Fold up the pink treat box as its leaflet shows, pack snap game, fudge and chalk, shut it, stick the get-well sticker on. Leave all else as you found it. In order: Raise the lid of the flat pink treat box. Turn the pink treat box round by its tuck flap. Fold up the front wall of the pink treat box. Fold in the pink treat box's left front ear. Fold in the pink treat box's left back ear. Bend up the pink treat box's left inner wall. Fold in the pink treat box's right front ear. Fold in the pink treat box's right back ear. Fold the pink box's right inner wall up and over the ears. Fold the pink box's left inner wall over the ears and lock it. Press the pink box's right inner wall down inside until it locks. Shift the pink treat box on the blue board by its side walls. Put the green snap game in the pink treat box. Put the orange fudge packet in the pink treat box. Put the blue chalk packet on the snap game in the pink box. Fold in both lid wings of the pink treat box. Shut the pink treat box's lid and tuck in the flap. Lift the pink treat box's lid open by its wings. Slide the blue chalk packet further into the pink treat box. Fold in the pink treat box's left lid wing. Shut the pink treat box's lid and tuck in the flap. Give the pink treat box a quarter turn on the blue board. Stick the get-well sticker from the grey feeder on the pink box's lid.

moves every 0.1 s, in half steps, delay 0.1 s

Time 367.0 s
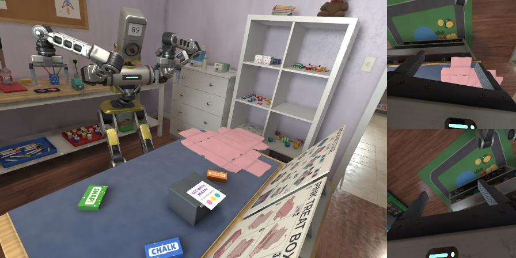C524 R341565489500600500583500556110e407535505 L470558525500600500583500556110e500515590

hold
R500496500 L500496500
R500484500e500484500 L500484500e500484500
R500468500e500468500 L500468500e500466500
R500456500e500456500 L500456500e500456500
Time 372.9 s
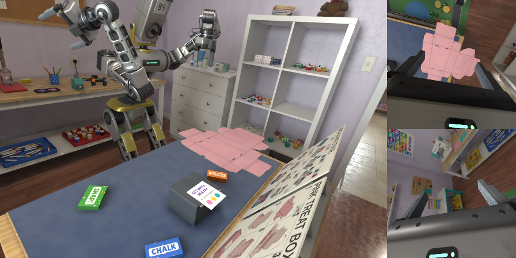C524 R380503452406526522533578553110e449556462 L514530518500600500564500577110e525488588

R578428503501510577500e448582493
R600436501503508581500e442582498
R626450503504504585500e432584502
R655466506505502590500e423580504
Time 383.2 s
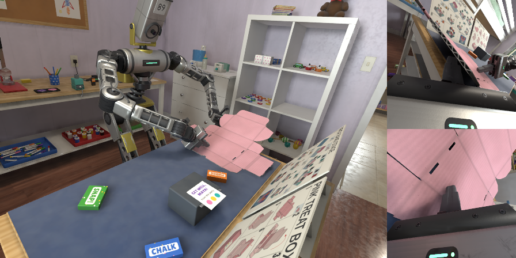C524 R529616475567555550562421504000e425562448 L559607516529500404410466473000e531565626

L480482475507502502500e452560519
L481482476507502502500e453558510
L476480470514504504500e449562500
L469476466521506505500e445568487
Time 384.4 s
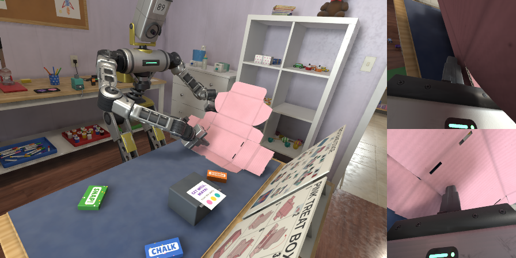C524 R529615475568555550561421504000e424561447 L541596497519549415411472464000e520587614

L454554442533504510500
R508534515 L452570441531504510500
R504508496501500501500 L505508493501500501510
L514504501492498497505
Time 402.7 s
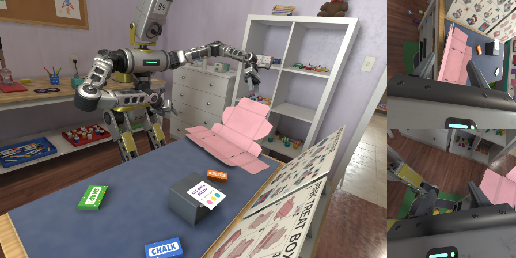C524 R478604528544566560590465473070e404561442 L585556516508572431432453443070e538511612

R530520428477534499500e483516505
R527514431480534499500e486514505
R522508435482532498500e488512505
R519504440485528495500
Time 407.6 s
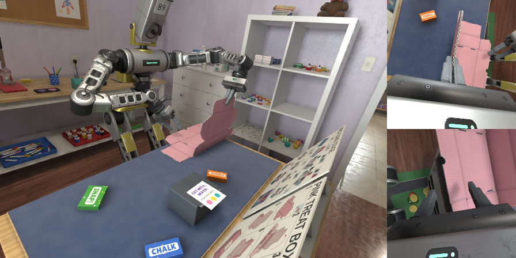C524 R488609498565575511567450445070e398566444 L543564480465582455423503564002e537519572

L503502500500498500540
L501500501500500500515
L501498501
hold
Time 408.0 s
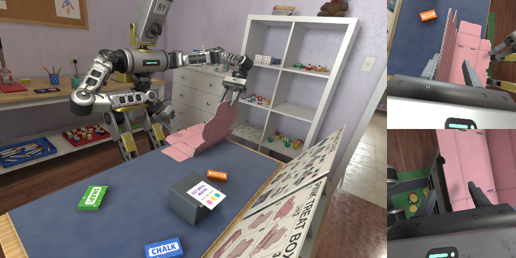C524 R488609498565575511567450445070e398566444 L543564479465582455423502564050e537519572

L503492503
L517460522
L527428543500500500532
L506432551499500501500
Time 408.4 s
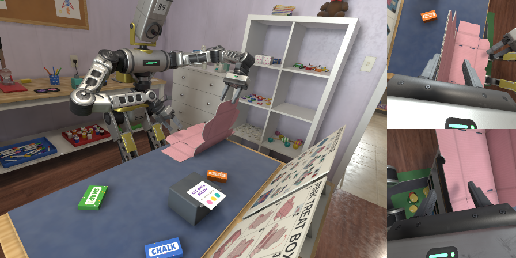C524 R488609498565575511567450445070e398566444 L545558483465582455423502564065e537518573

L470464548499500501507
L448512535500500503500
L442552522498500504481e510508544
L452588506498500504500e510522523
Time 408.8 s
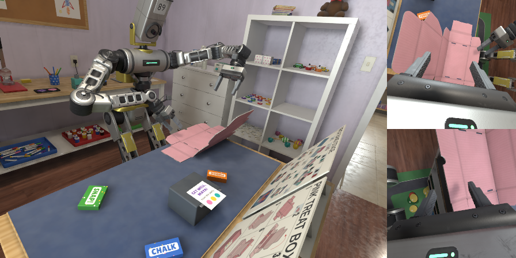C524 R488609498565575511567450445070e398566444 L537557492464581453423502564075e539514587

L465606497498500504470
L472614493498500504500
L476614492497500505477
L476614492
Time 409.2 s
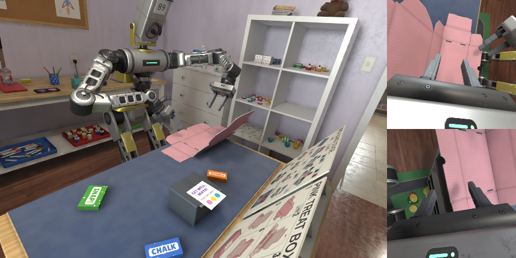C524 R488609498565575511567450445070e398566444 L531577491462579452423501563031e541521588

R501504501 L474614489497500503478
R517526507 L475610484497502503500e499554472
R532548509499500501500 L479608479497500503500
R544550498 L485598484
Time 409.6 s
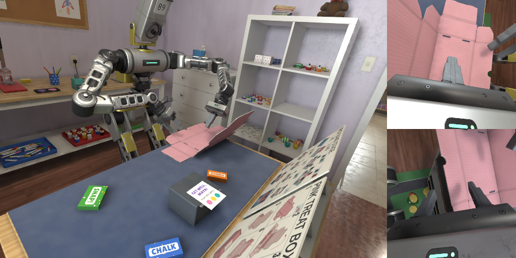C524 R490613499565575511567450445070e399568445 L526601488459577451423500564000e542534584

R545540487 L493584493499500501500
R529522487 L499560496
R512506495 L500538500
R507490493 L500516500
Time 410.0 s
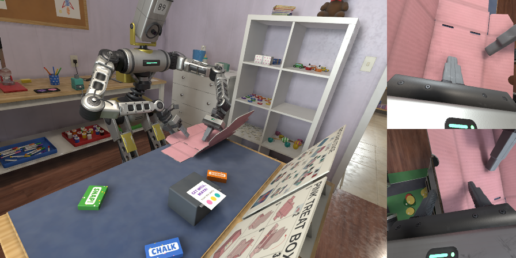C524 R498620497565575511567450445070e405572447 L524617486459576450423500564000e540546579

R512480489
R515472487
R513466488
R515464487
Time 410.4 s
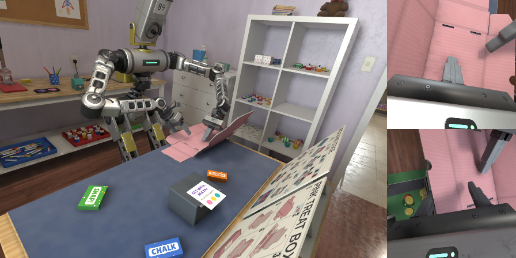C524 R500614495565575511567450445070e407569446 L524617486459576450423500564000e540546579

R519468483
R525472480
R527478479
R509494492
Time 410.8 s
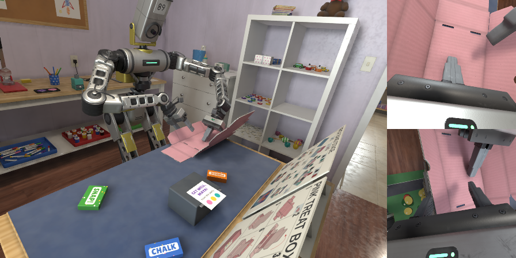C524 R504608492565575511567450445071e410565444 L524617486459576450423500564000e540546579

R488510508500502500483
R476518519
R476516519500500500460e489508502
R485510513501500499460e492502500
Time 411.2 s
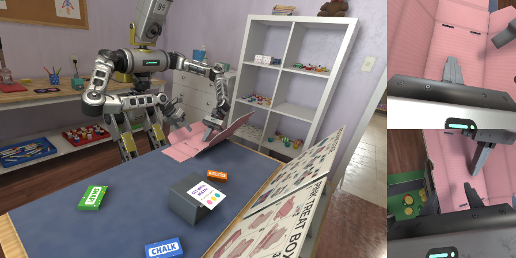C524 R501611495565576511567450445039e408567445 L524617486459576450423500564000e540546579

R499504501500500497476
R501500499500500500500
hold
hold
hold
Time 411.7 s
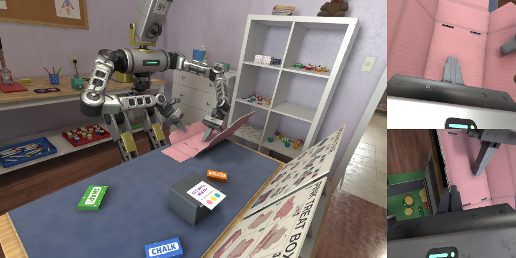C524 R500611496566575511567449446003e407567445 L524617486459576450423500564000e540546579

hold
R499504499
R499506499
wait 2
L510486518
R500506497505500506500 L522458534
R505504493519502524500 L532442541499500501500
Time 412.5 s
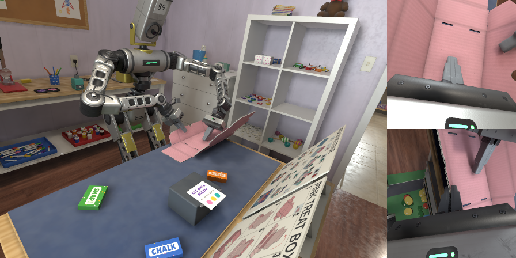C524 R500611496566575511567449446003e407567445 L526615488459576450423500564000e540545580

R511502488533502543500e536474495 L531450547497500503500
R514502485541502555500e548476500 L535460554496500504500
R515504484544502558500 L536464562494500505500
R516508485544502558500 L539468564493500507500
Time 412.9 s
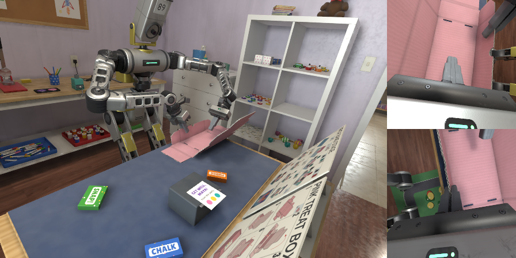C524 R502610493541586530577485438003e413562444 L533605499458574448423501564000e543540593

R516510485542502556500 L539470564493500507500
R515514487541502555500 L536470562494500505500e495490558
R515514487538502552500 L534472559495500507500
R513514491533502546500 L528476553495500507500
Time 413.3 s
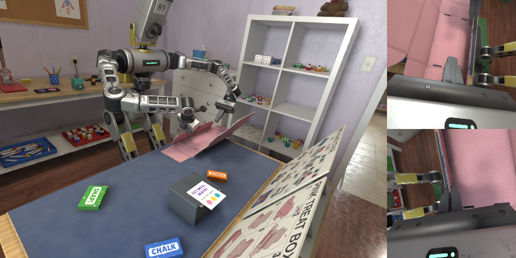C524 R506610490503579561571541443003e433562451 L542597515454569444423500563000e542539610

R510514493526502535500 L520486544496500504500
R509512495521502530500 L512494535497500503500
R509512495520502528500 L510496532497500503500
L508500533497500503500
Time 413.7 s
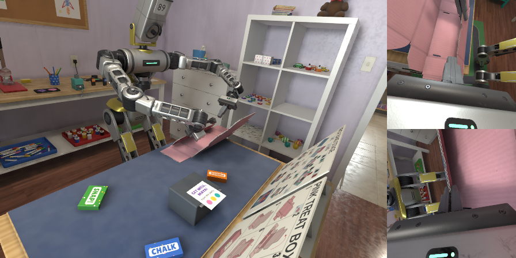C524 R508611489488566574559564452003e443562459 L545595522453566442422500563000e541539616

R498504504492500494500 L502504533497500503500
R494500505480500478500 L497508530497500503500
R490500507477500475500 L497510530497500503500
R490500507477500475500e445506463 L498510531497500503500
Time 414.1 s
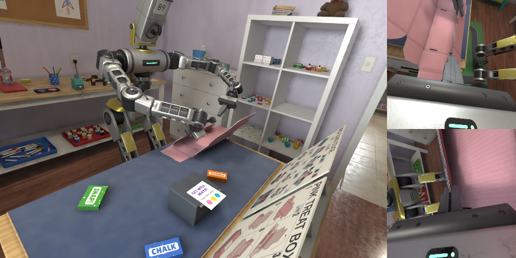C524 R507611489492571570563558449003e442562458 L545596529452564440422500563000e539540622

R488502508472500469500 L495512537497500503500
R485504511463500458500 L489518545496500504500
R484506512459500451500 L483526550496500504500
R481510512452500443500 L472532544494500505500
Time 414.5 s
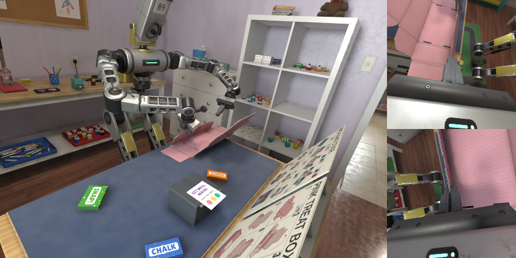C524 R505610491514584552575525439003e429562449 L544599538450561438422500563000e536541628

R479514513448500439500 L459538532494500505500
R479518513451500442500 L449540518494500505500
R481520512458500449500 L449538508494500505500
R485518511468500461500 L459530505496500504500
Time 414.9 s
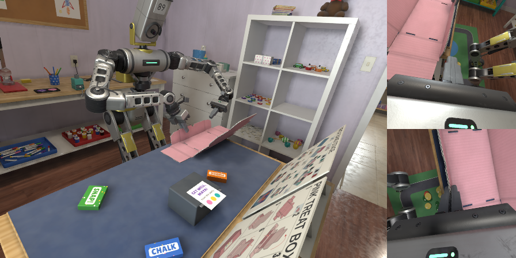C524 R501610494553582520573468440003e413562444 L534607544448556435422500563000e532543635

R491516505485498481500 L479514503
hold
R500510500 L501500499
hold
hold
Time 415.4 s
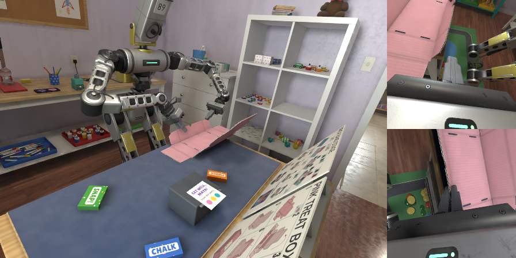C524 R500610495564576512568452444003e408566445 L530609544448555435422500563000e531544637

hold
L501502499
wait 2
L501500499
hold
L499502496
R500508500 L493514477
R499506501 L485528457e521514460
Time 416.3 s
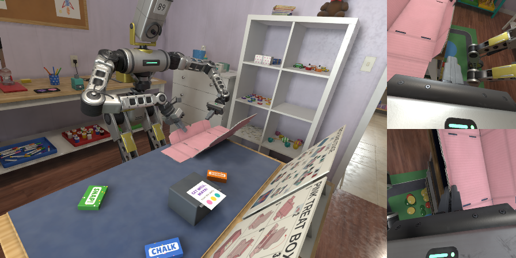C524 R500610495564576512568452444003e408566445 L530610542448555435422500563000e532545635

L494526452
R499504501 L509512459500500500500
L526494463
L539478460
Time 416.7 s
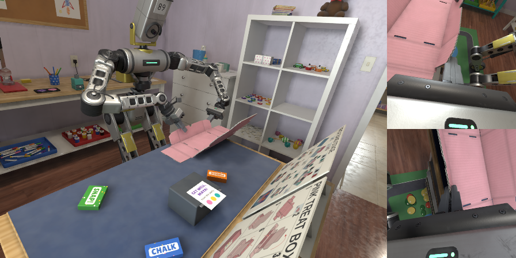C524 R500610495564576512568452444003e408566445 L531613533447554435422500563000e536547627

L531474448
L516474440500500500500
L491482439
L472492442
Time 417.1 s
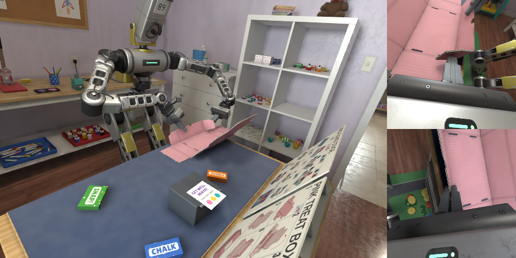C524 R500610495564576511567452444003e408566445 L535608523447554435423500563000e538547620

L453504453e509498468
L448510469e505500479
L494502503
L549494537
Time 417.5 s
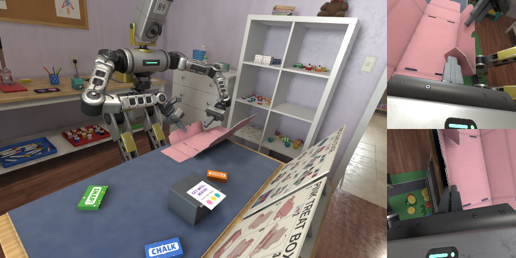C524 R500610495564576512568452444003e408566445 L526609515447554435423500564000e540547613

L576492555500496500500
L573498555500492500500
L583498536500486500500
L597492510500480500500
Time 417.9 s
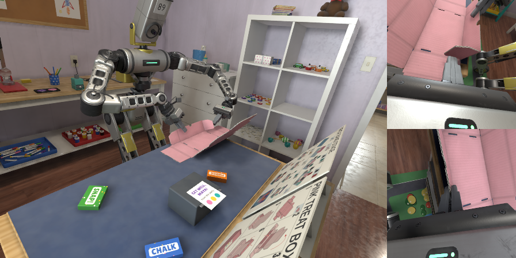C524 R500610495563576512568452444003e408566445 L541608525450555433420500560000e539547619

L603498486500478500500
L602506470500476500500e511510450
L597512459500476500500e514512431
L591510446500476500500
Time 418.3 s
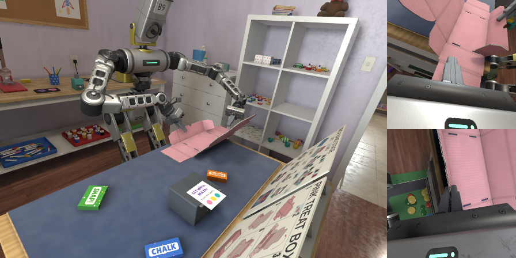C524 R500610495563576512568452444003e408566445 L563608522461554425411500546000e540549614

L566516439501480499500
L535522434501484499500
L490530429500490500500
L453534432500496500500
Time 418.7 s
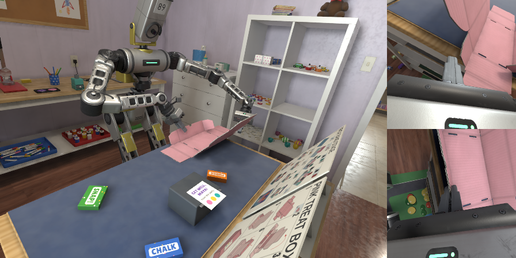C524 R500610495563576512568452444003e408566445 L574611508471554421406500534000e541553598

L446510476500504500500
L456478523500510500500
L443474535500520500500
L435478523500526500500
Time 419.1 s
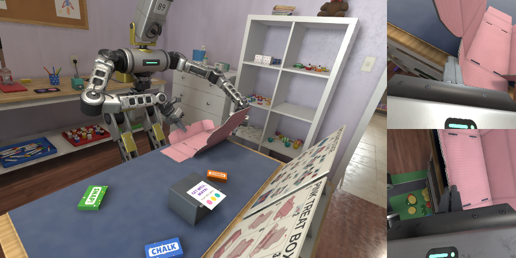C524 R499610495563576512568453444003e407566445 L562611507467554423408500540000e541552602

L432480496500530500500
L436486471500528500500
L451498448500520500500e503498446
L468510437500510500500
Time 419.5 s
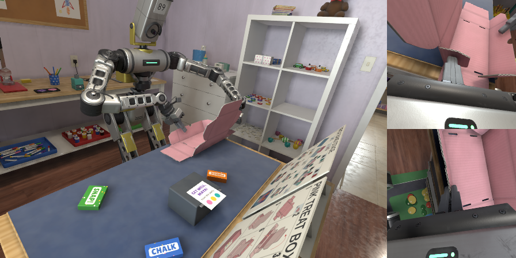C524 R499610495563576512568453444003e407566445 L551608504454554430417500555000e541550600

L481508455
L492506483
L501502499500500500500
hold
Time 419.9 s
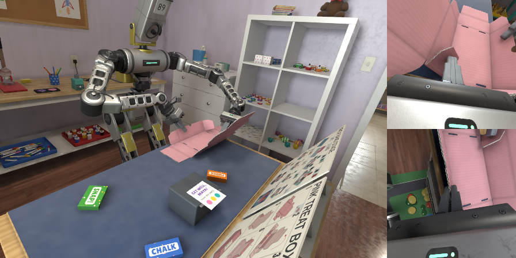C524 R499610495563576512568453444003e408566445 L547609496452554431418500557000e541551592

hold
hold
L521496538500492500500
L542492577500486500500
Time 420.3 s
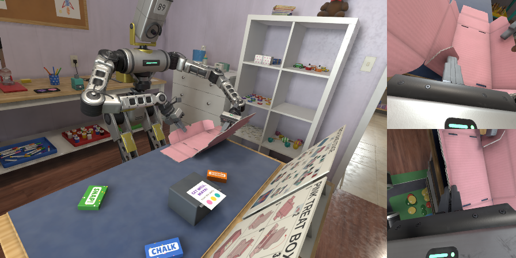C524 R499610495563576512568453444003e408566445 L547609497452554431418500557000e541551592

L554492597500486500500
L549498593
R500500500506498497500 L540496599500504500500
R499492499509498495500 L531494607500512500500e496488544
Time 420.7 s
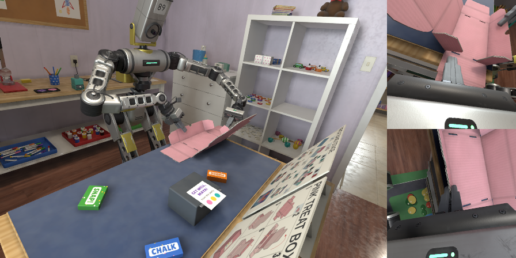C524 R499610495563576512568453444003e408566445 L558608517457555428414500551000e541549607

R497488497510500493500 L531504607500516500500
R499486496509500492500 L537520598500516500500
R500492497506500495500 L533544575501514501500
R500496500 L517556543501512501500
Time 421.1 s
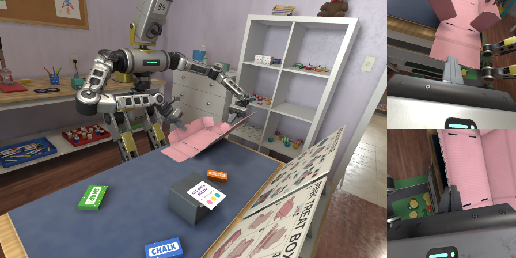C524 R499608495567572517566453441003e403565444 L566611540449554433421500561000e540551613

R501498501501500499500 L488540495
L463510458
L462466454
L475434466
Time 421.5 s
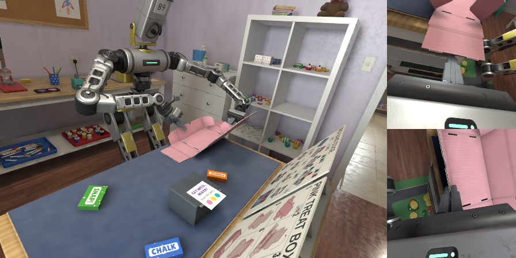C524 R499608495567572518566453441002e403565444 L562616537446554435423499563000e539553610

R501506501497500503500 L472428463
R503512503493500507500 L460438452e505464509
R504514504490500507500 L454454442
R501516504491498508500 L450466438
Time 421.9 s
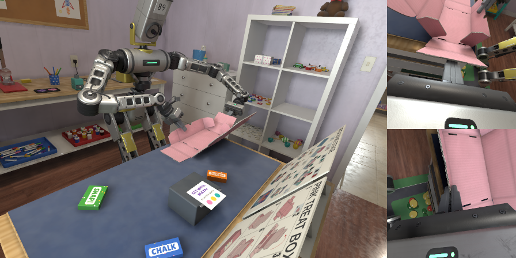C524 R500609495565575514567453442002e406566444 L553600526447555435422500563000e540545614

R500510503494498505500 L446482433
L443492430
L443494430
L447492435
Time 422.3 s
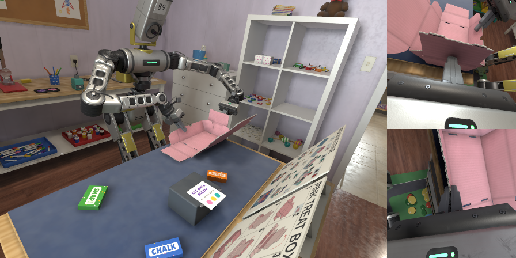C524 R500610495563576512568452444002e408566445 L543598514447555435423500563000e541544611

L468496459
L488500484
hold
hold
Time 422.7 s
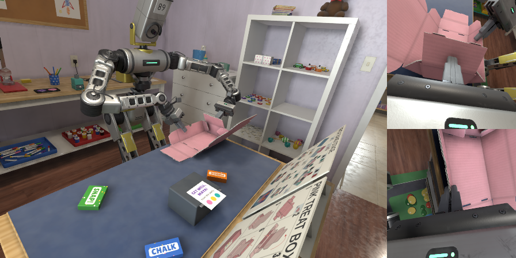C524 R500610495564576512568452444003e407566445 L537597506447555435422500563000e542544606

hold
hold
L532508539e497494521
L561516577
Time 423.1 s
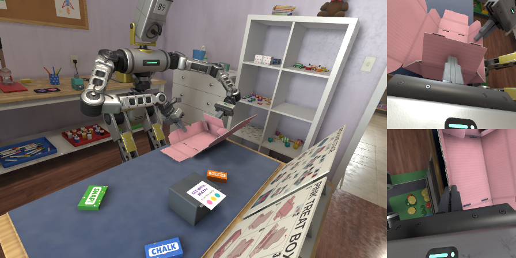C524 R499610495564576512568452444003e407566445 L539597509447555435423500563000e542544607

L574534592
L562544584499500499500
L525536582499498490500
L484522581501496480500
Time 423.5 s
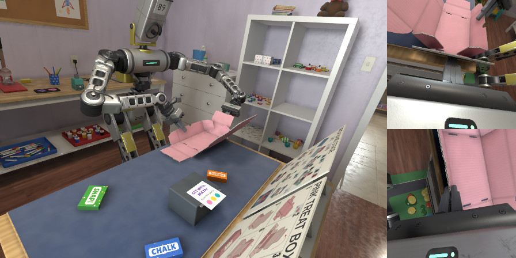C524 R499610495563576512568452444003e407566445 L551604525448555435422501563000e540546613

L452502581504496472500
L431486575506496468500
L419470554505494466500
L414460524503494468520
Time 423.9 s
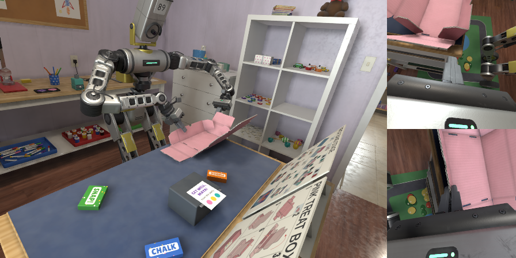C524 R499610495563576512568452444003e407566445 L538603543466568435422518560000e529539640

L418460490503496468500
L427472466503496468536
L444494443503496470500
L460514428503496473500e552500426
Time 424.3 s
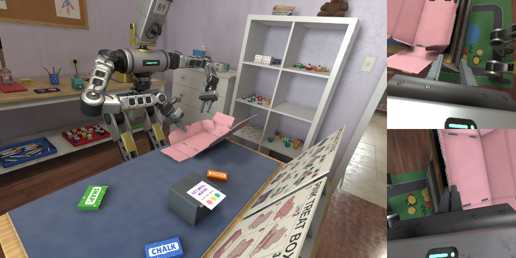C524 R499610495564576512568452444003e407566445 L524596539484574435426534558036e526537645

L470528422501496475500e558506405
L479538422500496479500
L484548428501496486500
L495554437
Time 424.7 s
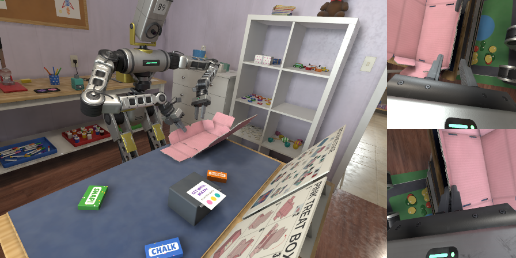C524 R499610495563576512568452444003e407566445 L517605521499577436431546556036e539542622

L500548455500498497464
L501526477499500499500
L502508496
hold
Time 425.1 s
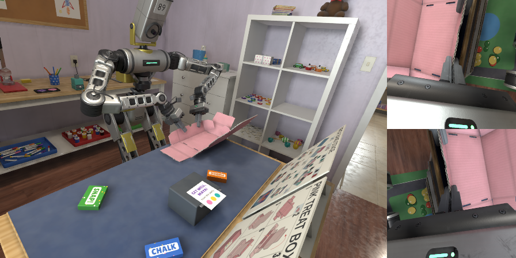C524 R500610495563576512568452444003e407566445 L516611515500577436432547556003e540546614

R500504503501498501528
hold
hold
hold
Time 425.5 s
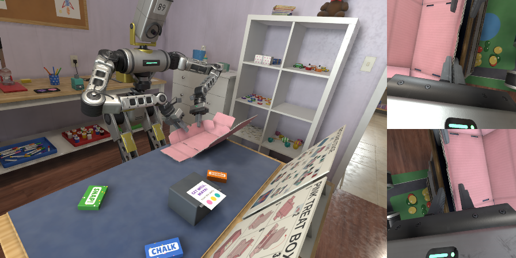C524 R500611496563577513568453444031e408566445 L517611515500577436432547556003e540546614

R489490497
R462462491503500500500
R436448482513498502500
R418464474532494506500
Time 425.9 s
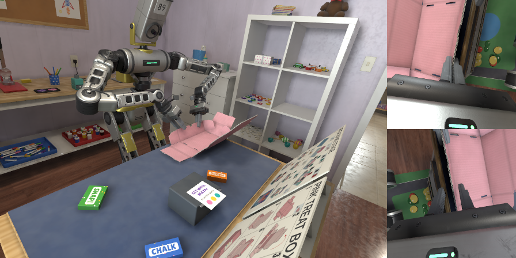C524 R494605494563577514569454443031e404564443 L517611515500577436432547556003e540546614

R420488467546490507481
R437506462548492506500
R456516459547492504481e427490514
R471528453548492506500e458524519
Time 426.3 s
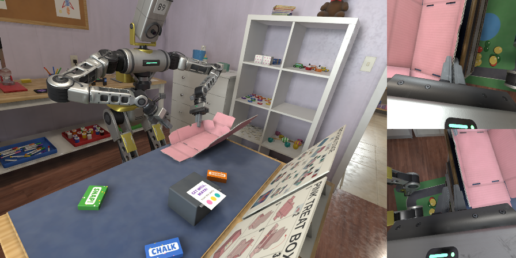C524 R479604487558571541574476437000e382554441 L517611515500577436432547556003e540546614

R486542445549492507500e489546518
R497540452544492504500
R500520473524494500500
hold
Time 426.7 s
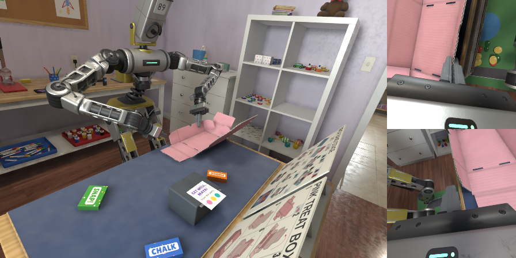C524 R476611477553555564577500437000e377561445 L517611515500577436432547556003e540546614

R501500501500500500500
hold
R507506505
R524518518
